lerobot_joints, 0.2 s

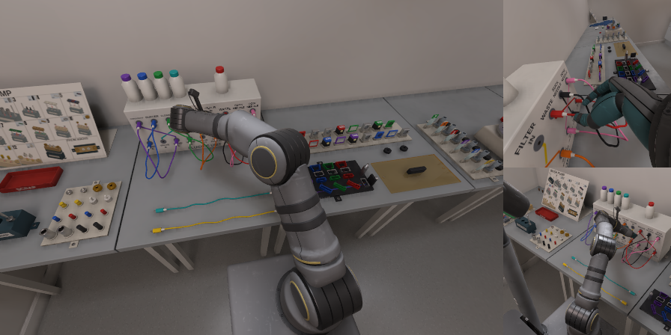R joints -11 43 30 72 104 -80 0, 622 130 205, 79 -6 -61, -20 -97 -17, 11, tips 13 23 104, 13 56 105, 6 37 62. Torso joints 568. Base. Head -10 51. Camera 15 144 675, 62 -11 -78, -17 -98 0
{"j1.pos": -10.8, "j2.pos": 42.8, "j3.pos": 30.4, "j4.pos": 72.2, "j5.pos": 103.6, "j6.pos": -80.5, "j7.pos": 0.4, "grip.pos": 13, "thumb_x.pos": 13.1, "thumb_y.pos": 22.9, "thumb_z.pos": 104.1, "index_x.pos": 12.9, "index_y.pos": 55.7, "index_z.pos": 105.2, "middle_x.pos": 5.7, "middle_y.pos": 36.9, "middle_z.pos": 62.1, "t1.pos": 568.4, "forward.pos": 0.0, "left.pos": 0.0, "turn_left.pos": 0.0, "pan.pos": -10.0, "tilt.pos": 50.9}

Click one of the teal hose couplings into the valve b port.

{"j1.pos": -11.0, "j2.pos": 43.0, "j3.pos": 30.4, "j4.pos": 71.9, "j5.pos": 103.6, "j6.pos": -80.6, "j7.pos": 0.4, "grip.pos": 14, "thumb_x.pos": 12.4, "thumb_y.pos": 23.5, "thumb_z.pos": 104.6, "index_x.pos": 13.1, "index_y.pos": 55.1, "index_z.pos": 105.3, "middle_x.pos": 5.7, "middle_y.pos": 36.1, "middle_z.pos": 61.6, "t1.pos": 568.4, "forward.pos": 0.0, "left.pos": 19.3, "turn_left.pos": 0.0, "pan.pos": -10.0, "tilt.pos": 50.9}
